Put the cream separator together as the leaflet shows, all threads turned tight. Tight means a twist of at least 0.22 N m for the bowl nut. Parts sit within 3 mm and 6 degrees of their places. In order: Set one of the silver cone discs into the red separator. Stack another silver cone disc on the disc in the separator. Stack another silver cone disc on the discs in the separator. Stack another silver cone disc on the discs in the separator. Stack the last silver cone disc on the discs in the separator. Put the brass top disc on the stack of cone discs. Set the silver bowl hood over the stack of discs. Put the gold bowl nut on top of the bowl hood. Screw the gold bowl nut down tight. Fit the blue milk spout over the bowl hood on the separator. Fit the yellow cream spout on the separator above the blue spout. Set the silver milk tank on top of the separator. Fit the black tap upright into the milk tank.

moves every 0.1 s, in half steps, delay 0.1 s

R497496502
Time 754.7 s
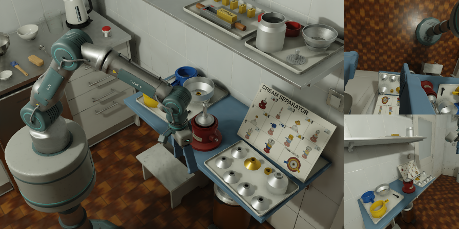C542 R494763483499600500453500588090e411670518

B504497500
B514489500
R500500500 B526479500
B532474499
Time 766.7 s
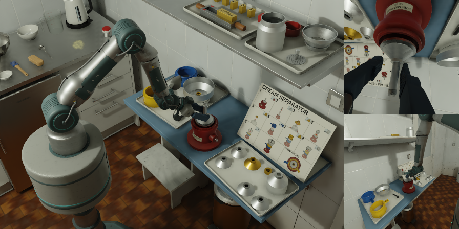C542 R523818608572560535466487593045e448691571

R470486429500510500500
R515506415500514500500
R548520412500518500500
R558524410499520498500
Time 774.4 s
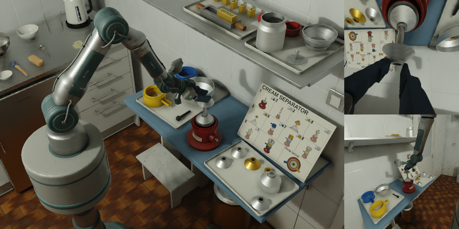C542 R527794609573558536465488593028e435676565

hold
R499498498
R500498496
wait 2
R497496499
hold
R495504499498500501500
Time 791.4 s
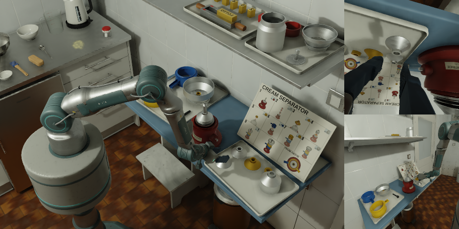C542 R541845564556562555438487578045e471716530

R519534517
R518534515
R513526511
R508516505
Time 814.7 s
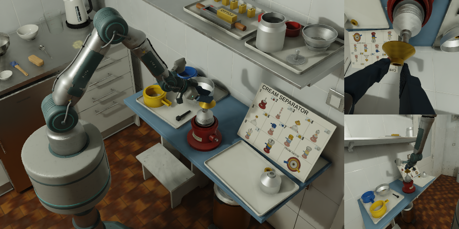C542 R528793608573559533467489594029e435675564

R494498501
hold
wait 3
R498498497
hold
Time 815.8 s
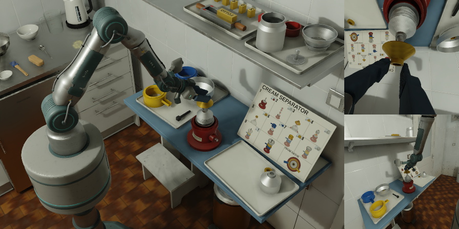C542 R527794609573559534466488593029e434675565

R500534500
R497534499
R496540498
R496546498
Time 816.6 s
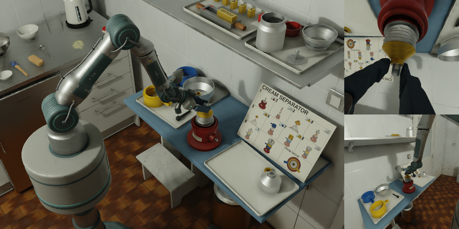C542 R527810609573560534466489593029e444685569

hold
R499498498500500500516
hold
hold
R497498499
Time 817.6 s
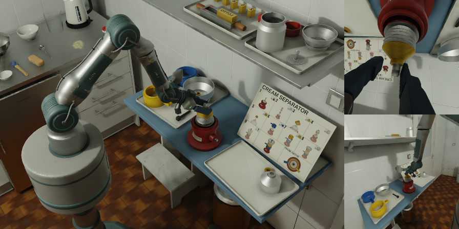C542 R526810609573560534466489593045e444685569

R455472452501504502500
R484484433501510502500
R534500424500516500500
R568514423501518502500
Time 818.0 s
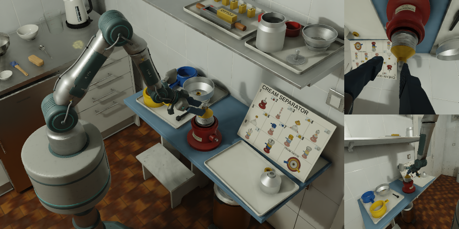C542 R519805600574560532469488594045e439679564

R578518424501518502500
R574516424502518499500
R572514425502518499500
R572514425500518500500
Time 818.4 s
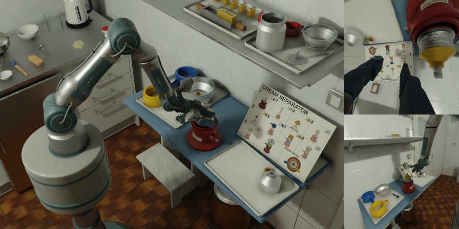C542 R536809583577560522482487597045e447684557

R572514425500516500500
R573514427502516499500
R573514427502516499500
R573514427500516500503
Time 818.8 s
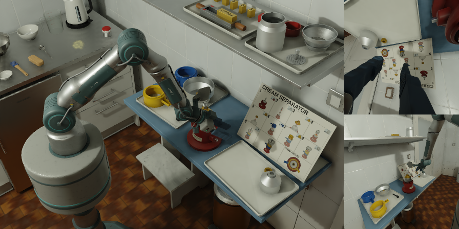C542 R552812567579560513494485599045e455691550

R573514427500514500503
R571514428502514499503
R571514428502514499500
R571514428502512499500
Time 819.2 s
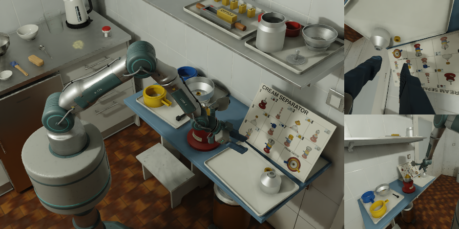C542 R569816550579561505505484599048e462700542

R571516428502512499500
R566526435502510499500
R557540450502508499500
R539546468500506500500
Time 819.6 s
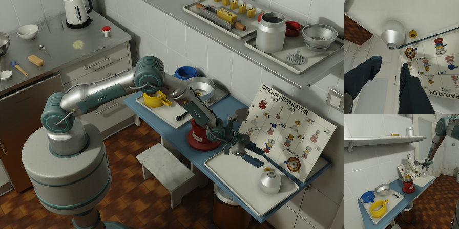C542 R585821534579561499514483598048e469712535

R521538488
R506520499
R498506501
hold
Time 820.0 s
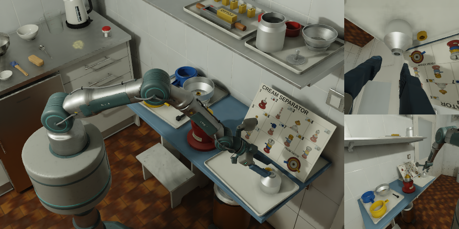C542 R591830530579561497516483597048e473723533

R497496502
hold
R504504502
R517516502501502497500
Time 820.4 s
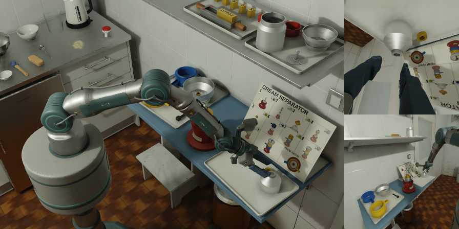C542 R592830530579561497516483597048e473723533

R525528499
R525532499
R520526498
R510520497
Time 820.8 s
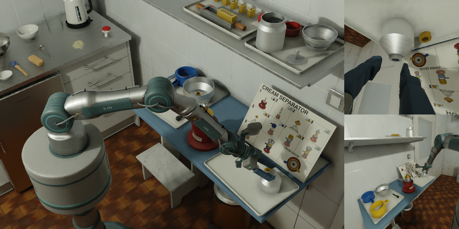C542 R597837530580560497517482597048e476732533

R502510496
hold
hold
R497498502499500498475
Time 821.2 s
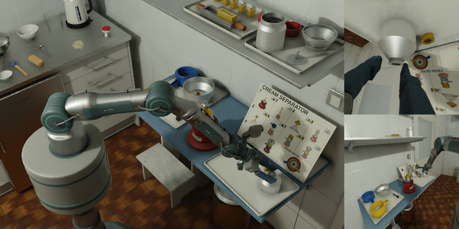C542 R599839529580560497517482597048e477736533

hold
hold
hold
R496500500501500502500
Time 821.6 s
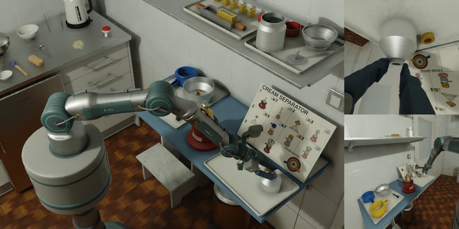C542 R599839529580559497517483597030e477736533

hold
hold
hold
R497476502
R492452507
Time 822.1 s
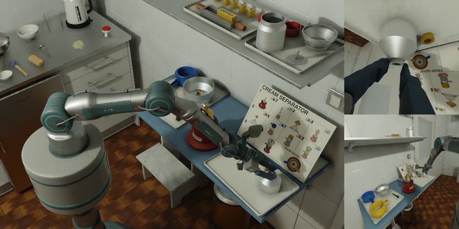C542 R599839529580560497517483597030e477736533

R482420520499498498500
R465406535499496498500
R452408552500494500500
R442420564500492500500
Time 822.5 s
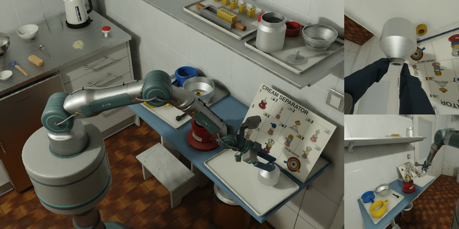C542 R595826533580559498515483597030e473722535

R439428566500490500500
R438428569500490500500
R436428568500490500500
R435430571500488500500
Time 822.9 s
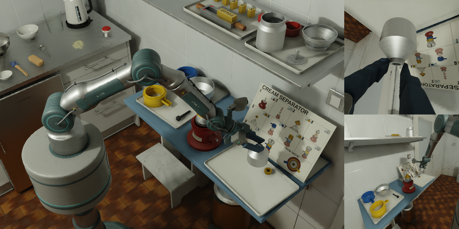C542 R582810547580559503509482598030e464703541

R436434572500488500500
R434438573500488500500
R432440575500486500500
R431442576500486500500
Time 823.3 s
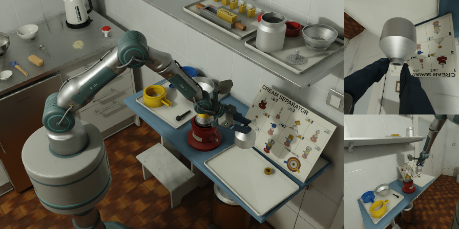C542 R569797563580559510501483598030e453688547

R429446577500486500500
R428448579500486500500
R427452580500484500500
R427456580500484500500
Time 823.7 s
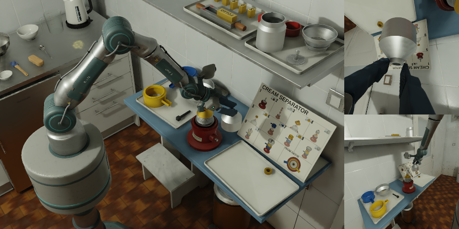C542 R554786579579559518491483598030e441677552

R426464583500482500500
R424472584500482500500
R425486581502482499500
R431496576502484499500
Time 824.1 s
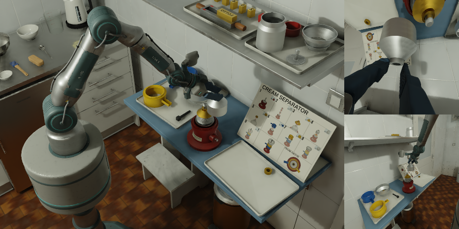C542 R538778596576559527479483596030e430669556

R447502556500488500500
R467502535500492500500
R486500515500494500500
R495498503
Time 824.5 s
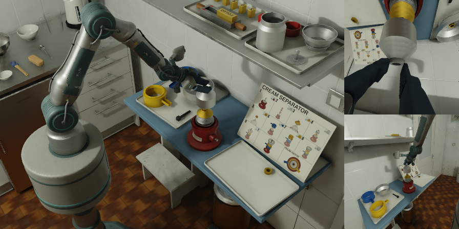C542 R527779609573559534471483594030e425668560

hold
hold
R495512499
R494528497498500501500
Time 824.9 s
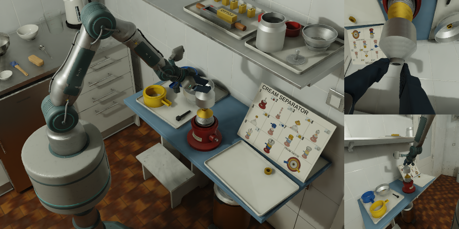C542 R527779610573559535469483594030e425668560

R496542498
R497550499
R497554499
R496552498
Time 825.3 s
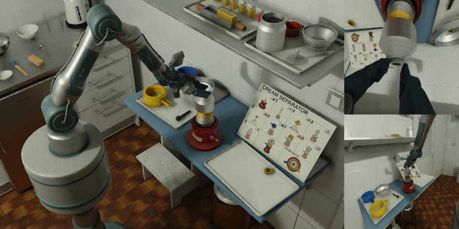C542 R526788609572560534469483594030e431672563

R496546498
R496540498
R496536498
R496534498
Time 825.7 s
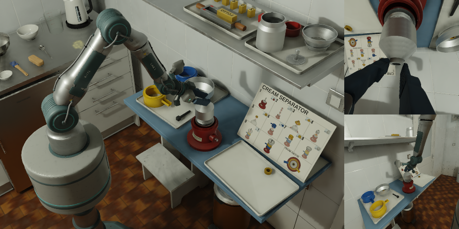C542 R526799609572560535469483594030e437678566

R496530500
R496520500
R496506500500500500504
hold
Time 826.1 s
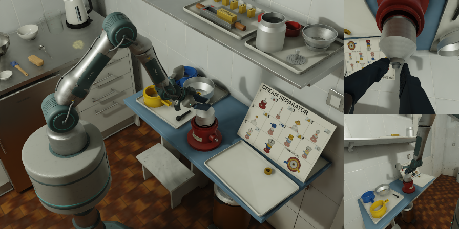C542 R527806609572560534469483594030e442682568

hold
hold
hold
R496498500500500500517
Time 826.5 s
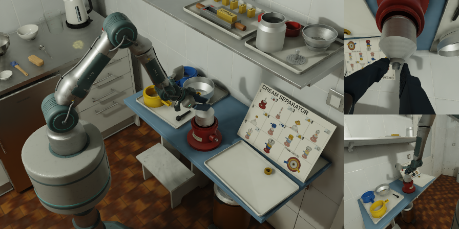C542 R527806609573559534469483594030e442683568

hold
hold
R497498499
R489492497
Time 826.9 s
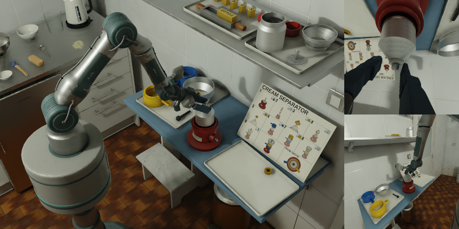C542 R526806609573559534469483594047e442683568

R476482495
R459468485497498499500
R441458470489492497500
R442454464477484493500
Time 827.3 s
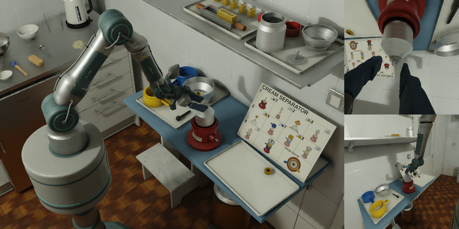C542 R520802607572560534468485594047e438679567

R462454471463474489500
R481458479456466489500
R492460482453464488500
R494458482453464488500
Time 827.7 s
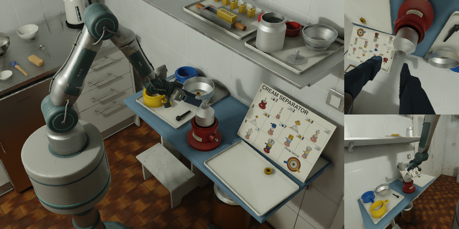C542 R512793601570563532448514585047e427669561

R494456485454462490500
R493456483457464490500
R493458481460466491500
R493462483469474495500
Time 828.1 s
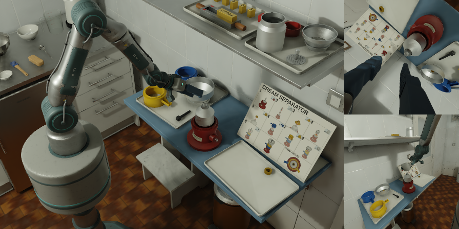C542 R511784598567568530431543558047e419663556

R495466487481486499500
R495476491491494501500
hold
hold
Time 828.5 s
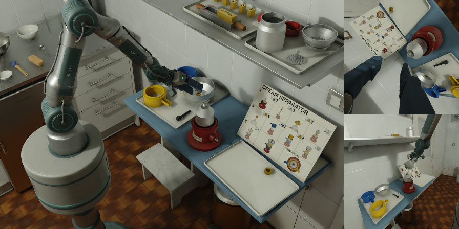C542 R510778595565571528426551544047e412660552

hold
hold
B504499500
B515495500
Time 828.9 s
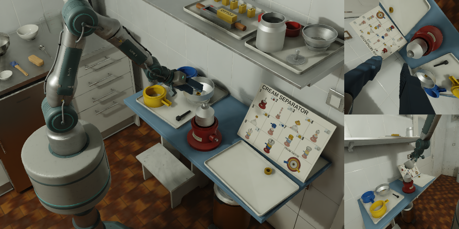C542 R510778595565571528426551544047e412660552

B529489500
B541484500
B549481500
B550481500
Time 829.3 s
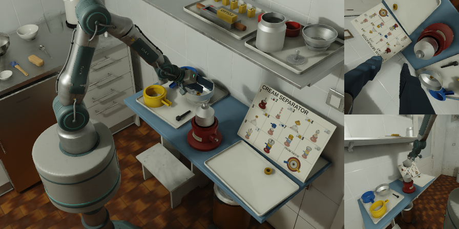C542 R525778597565571528426551544047e425660554

B546483500
B536486500
B523491500
hold
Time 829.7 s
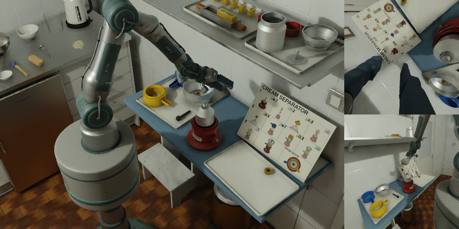C542 R545778600564571528426550544047e445660556

R493494500
hold
hold
hold
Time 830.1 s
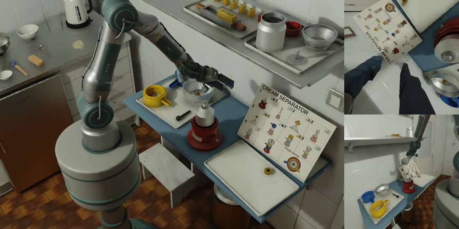C542 R545777600565571528426551544047e447660557

hold
hold
hold
hold
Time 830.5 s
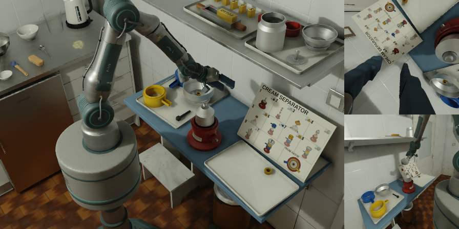C542 R545778600565571528426551544047e447660557

hold
R497500499
R497508499e503512501
R497522499e503528501
R497538499e505540501
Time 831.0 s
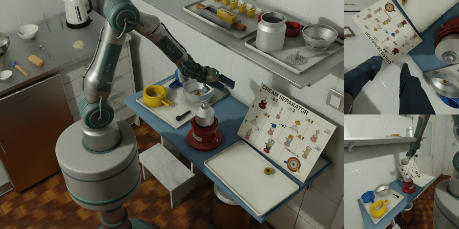C542 R545779600565571528426551544047e448661557

R499548498e510546506
R499546498e509546504
R497538499e503542501
R497536499e501542502
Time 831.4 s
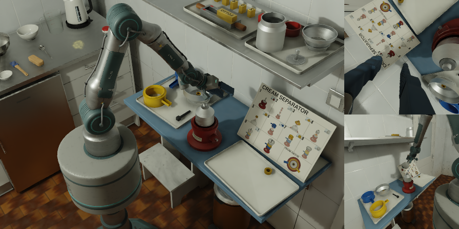C542 R546789600565571528426550544047e449670557

R497538499e503542501
R499538498e503542501
R499538498e503542501
R497532499e497540499
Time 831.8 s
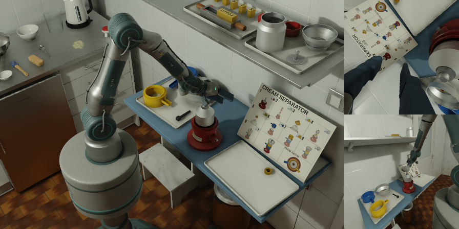C542 R545798600565571528426551544047e449679557

R497518499e494530497
hold
hold
hold
